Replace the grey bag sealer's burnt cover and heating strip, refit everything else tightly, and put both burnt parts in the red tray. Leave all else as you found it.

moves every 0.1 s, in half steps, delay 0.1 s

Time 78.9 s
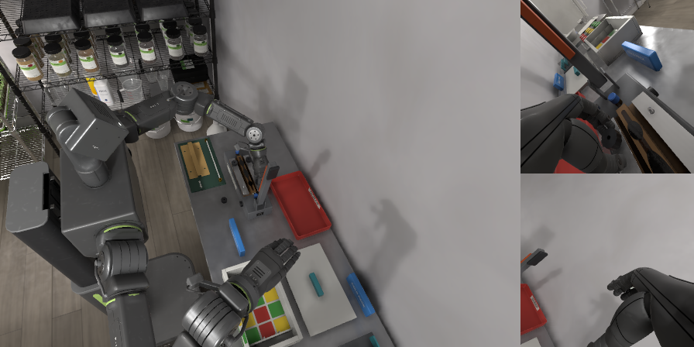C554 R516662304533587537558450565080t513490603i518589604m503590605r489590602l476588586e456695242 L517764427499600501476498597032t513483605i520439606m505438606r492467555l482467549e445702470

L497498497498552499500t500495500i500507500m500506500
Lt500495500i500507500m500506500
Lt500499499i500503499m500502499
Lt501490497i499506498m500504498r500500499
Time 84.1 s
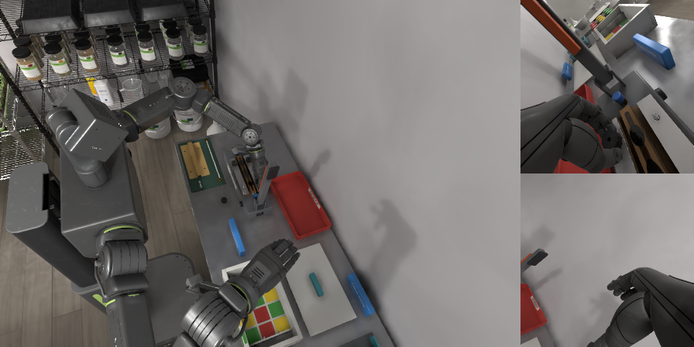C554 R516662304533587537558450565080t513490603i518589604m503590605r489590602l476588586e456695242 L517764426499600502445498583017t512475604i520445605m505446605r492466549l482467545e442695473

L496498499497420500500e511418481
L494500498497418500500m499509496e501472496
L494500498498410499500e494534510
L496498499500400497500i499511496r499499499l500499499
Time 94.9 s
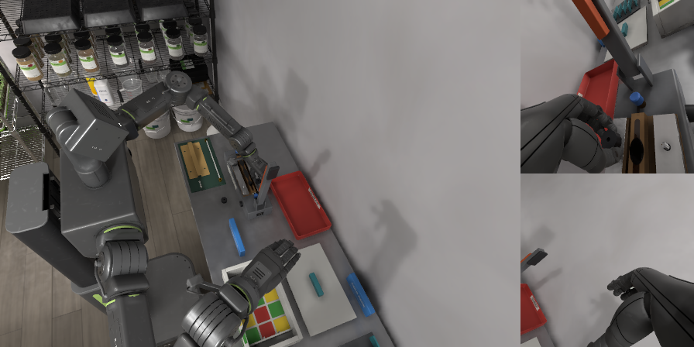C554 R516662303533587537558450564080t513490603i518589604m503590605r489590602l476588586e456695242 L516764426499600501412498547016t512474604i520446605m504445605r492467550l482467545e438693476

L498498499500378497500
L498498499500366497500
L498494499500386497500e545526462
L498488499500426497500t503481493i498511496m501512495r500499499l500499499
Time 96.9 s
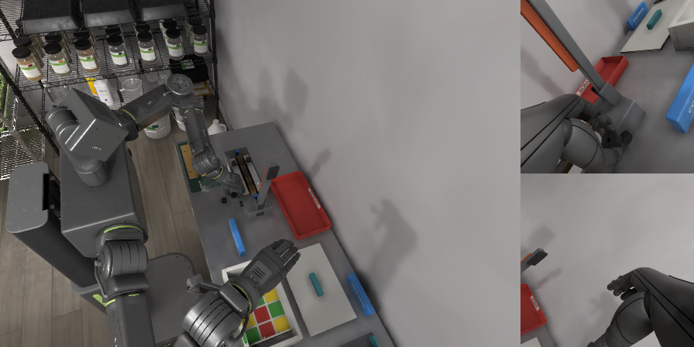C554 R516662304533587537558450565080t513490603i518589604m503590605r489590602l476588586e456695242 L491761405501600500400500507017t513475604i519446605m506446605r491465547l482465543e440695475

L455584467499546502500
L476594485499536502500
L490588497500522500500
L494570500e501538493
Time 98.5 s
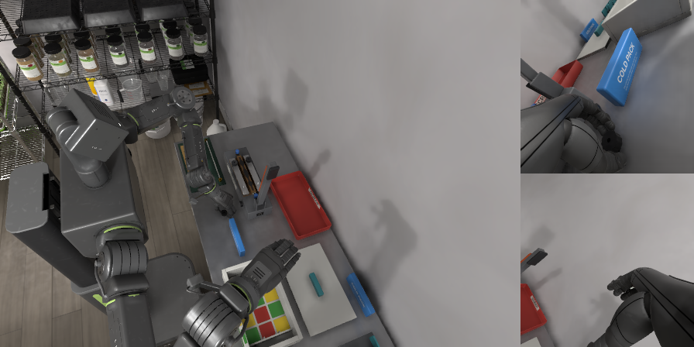C554 R516662304533587537558450565080t513490603i518589604m503590605r489590602l476588586e456695242 L484782399500600500406500534030t513482604i520439605m506439605r491466550l481466546e439707474

L497414500500508500500m499500500r500500504
L499388502500526500500r500500504e490404518
L504390519502544501500l500500501
L517414554500560503500
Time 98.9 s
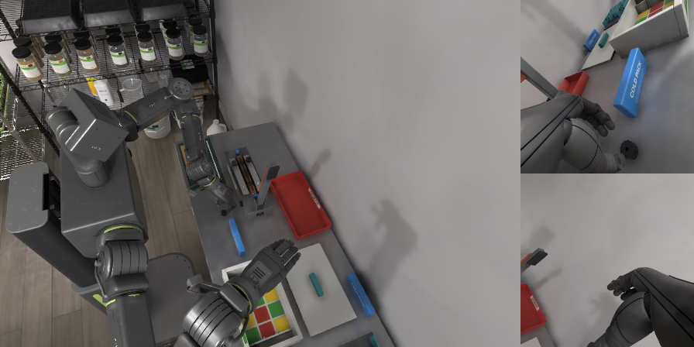C554 R516662304533587537558450565080t513490603i518589604m503590605r489590602l476588586e456695242 L484768399500600500409500541031t512482604i520439605m505439605r492466554l482468548e438699475

L530444583500564503500r500500501e448396524
L539468599497560500500l500499501e455426517
L545482604497554497500e459468518
L547488608500554497500
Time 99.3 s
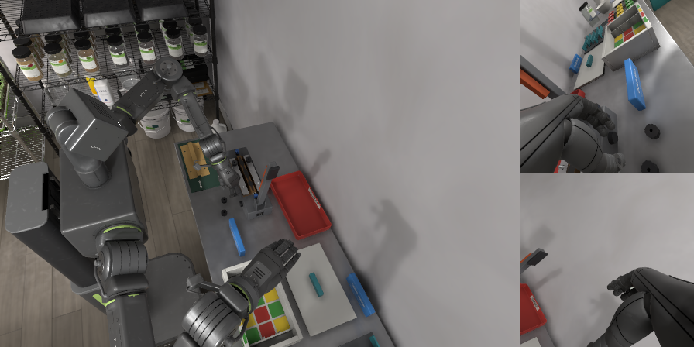C554 R516662304533587537558450565080t513490603i518589604m503590605r489590602l476588586e456695242 L488759412498600501429498570031t512482604i520439605m505439605r492466555l482468549e431681479

L549492612500560497500
L547492618498566499500
L546492623497570500500
L545492620497568500500e538540483
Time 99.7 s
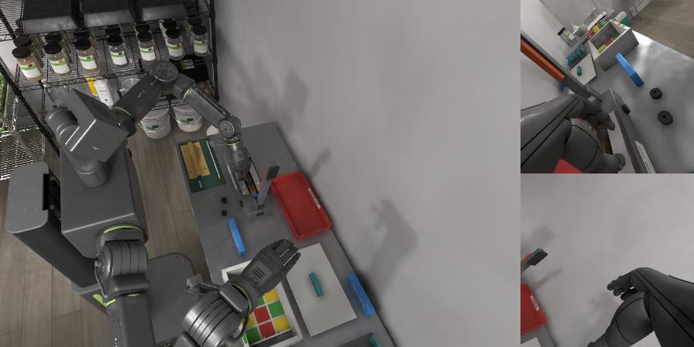C554 R516662304533587537558450565080t513490603i518589604m503590605r489590602l476588586e456695242 L497758432500600501456499590031t512482604i520439605m505439605r492466556l482467550e426687483

Re500496500 L543492613498566499500e556530471
L538494595500556500500
L529496574501544498500
L518498547503528500500
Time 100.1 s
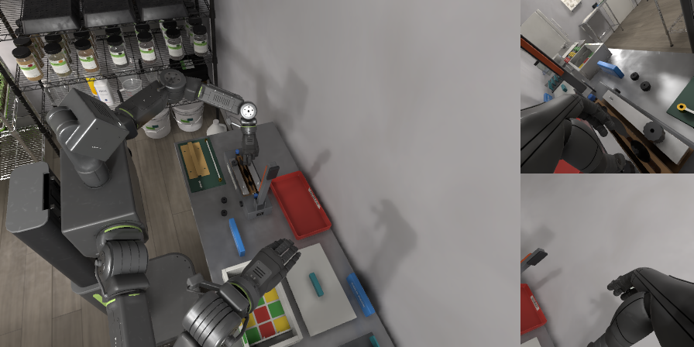C554 R517662304533587537558450565080t513490603i518589604m503590605r489590602l476588586e456695242 L505757450500600499491501600031t512482604i520439605m505439605r492466556l482467550e433694479

L508498525
hold
hold
hold
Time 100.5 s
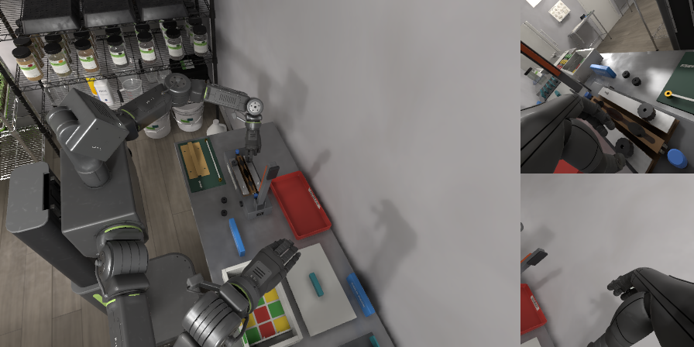C554 R516662304533587537558450565080t513490603i518589604m503590605r489590602l476588586e456695242 L507756454500600500500500600031t512482604i520439605m505439605r492466556l482467550e438695476

L497500500500500500500
L497506500
L497522500
L497534500
L499540502
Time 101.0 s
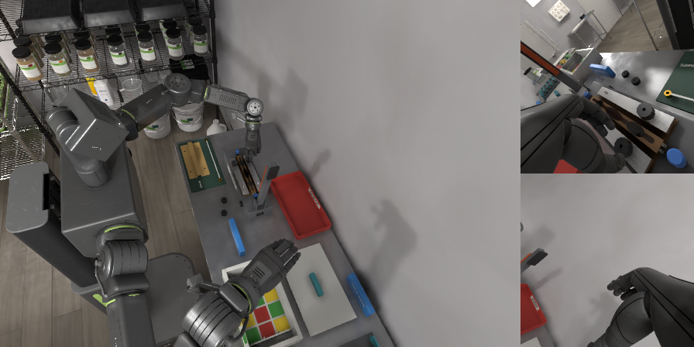C554 R516662304533587537558450565080t513490603i518589604m503590605r489590602l476588586e456695242 L506757454500600500500500600031t512482604i520439605m505439605r492466556l482467550e438696476

L499534502t500496500i500504500m500504500
Lt500490500i500510500m500510500
L497510500t501495499i500502499m500502499
Lt501486496i499506498m500506497r500500498l501500498
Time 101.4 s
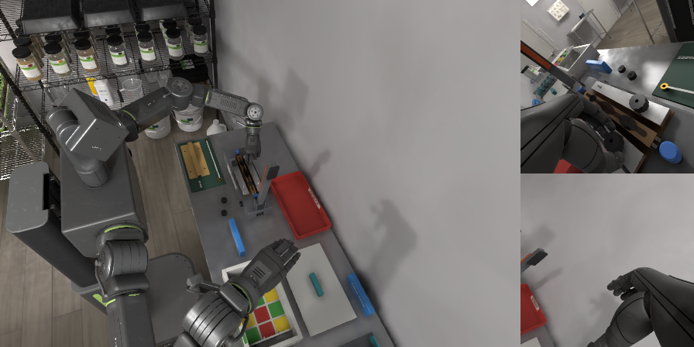C554 R517662304533587537558450565080t513490603i518589604m503590605r489590602l476588586e456695242 L507763455500600500500500600023t512479604i520443605m505443605r492466556l482467550e439699475

Lt503478491i498510496m500510495
Lt503475490i498513496m500512495r500500497
L497498500t503476490i498513496l501500498
Li498513496m499512495r500500498
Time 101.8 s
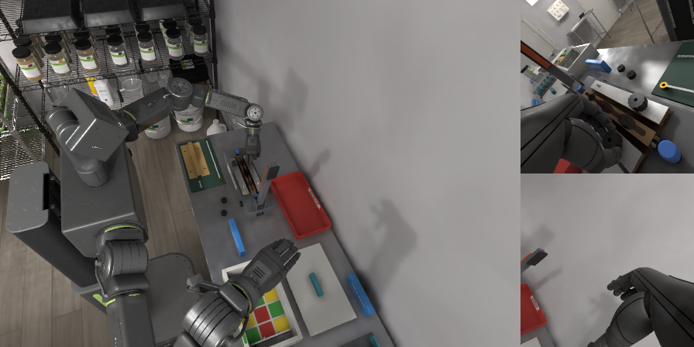C554 R516662304533587537558450565080t513490603i518589604m503590605r489590602l476588586e456695242 L507764455500600500500500600017t513474603i520445604m505445604r492466553l482467547e439700475

L497498500500496500500t503474489i498514496m499513495r500500498l500500498
L496498499500460500500t504469485i498517494m499516493r500500498l500500498e472486521
L496498499501414498500t505468484i498518494m500517493r500500498
L496500499501374498500t505467484r500500498l500500498
Re501498498 L494500500501356498500r500500498l500499498e414446545
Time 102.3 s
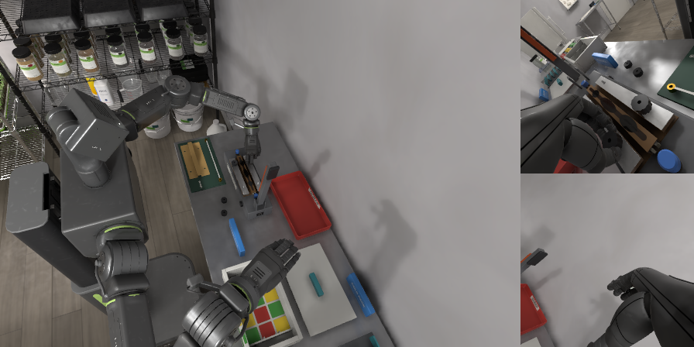C554 R516662304533587537558450565080t513490603i518589604m503590605r489590602l476588586e456695242 L506764455500600501481499598016t512474603i520446605m504445604r492467550l482467545e434698478

L496500499498372499500t505467483m499518492r500499498
L496500499497398497500
L497500497497424497500e506424490
L498500499498434499500m502515493r500499499l500499499e526414475
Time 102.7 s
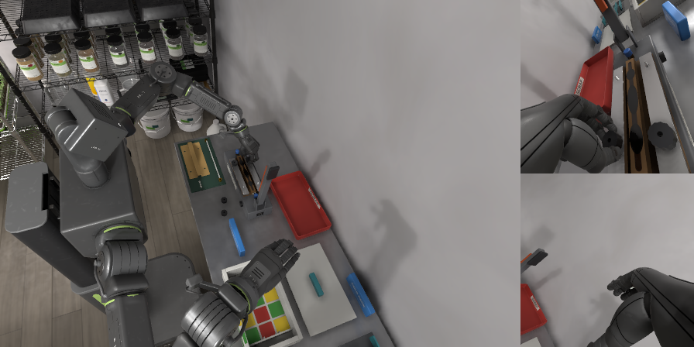C554 R516662304533587537558450565080t513490603i518589604m503590605r489590602l476588586e456695242 L506764454499600501419499559015t512474604i521446605m503447604r492466548l482466543e423689484

L498498499498440499500e529422472
L498498499498458499500t505469484
hold
L497500497499492502500t505470486i496516494m500514493r499499500
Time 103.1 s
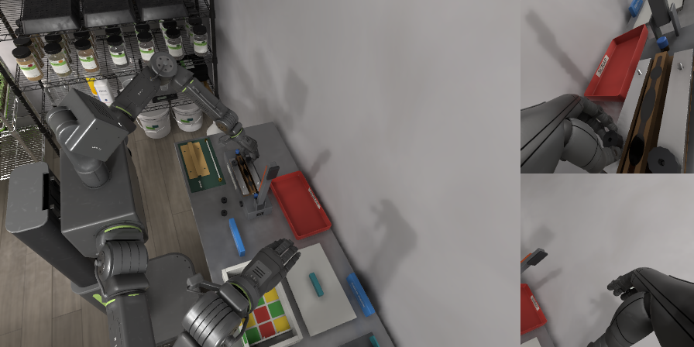C554 R517662304533587537558450565080t513490603i518589604m503590605r489590602l476588586e456695242 L506764455500600500404500528015t511474604i521446605m505446605r492465547l482465542e426676481

Lt505471487
Lt505475490i497514495m500512495
Lt505474489i498515495r500499499
L495500496502486501500t506475489i498514495e496512505
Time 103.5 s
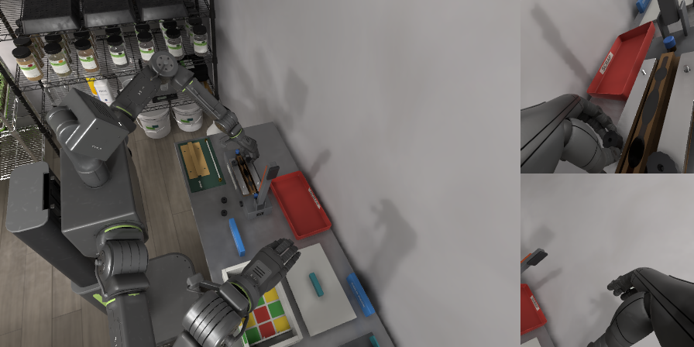C554 R516662304533587537558450565080t513490603i518589604m503590605r489590602l476588586e456695242 L506764455500600500403500524016t511474604i520445605m505446605r491464547l482465542e427676480

L495502496502462501500t506476490i498513495m500511495e483540517
L495502496500438500500t506477491e478568523
L498500499500420500500t507479492i498512496e482578521
L498498499501396498500
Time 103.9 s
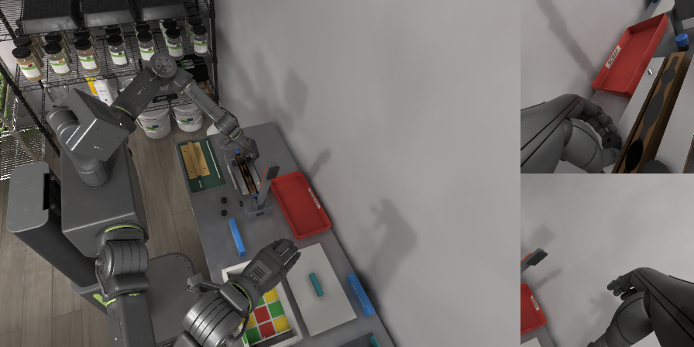C554 R517662304533587537558450565080t513490603i518589604m503590605r489590602l476588586e456695242 L506764454499600500400499508016t509474603i520446605m506445605r491464547l482465542e425680482

L500498500501374498500e547538482
L500498497501358498500t507480493m499511496e578514461
L500500497501352498500e603486438
L500500497500352500500e618456414
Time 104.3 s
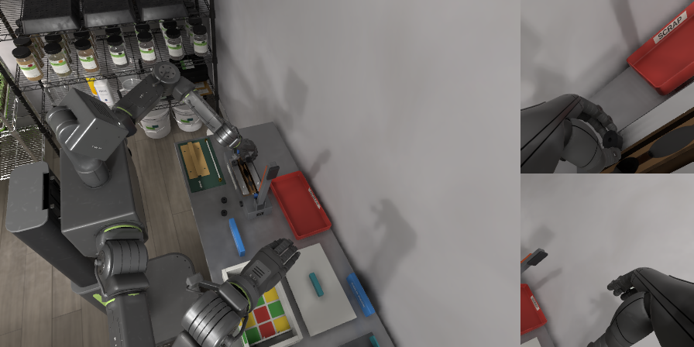C554 R516662304533587537558450565080t513490603i518589604m503590605r489590602l476588586e456695242 L506764454499600499416499445016t511474604i521445605m506445605r491464547l482465542e429688481

L500500497502356501500t506484494i498509497m499508497e623440392
L498498499504394501500t502494498i499504499m500503499e592444407
L498498499504440501500t500501500i500499500m500499500e556466437
Li500499500m501499500e524480468
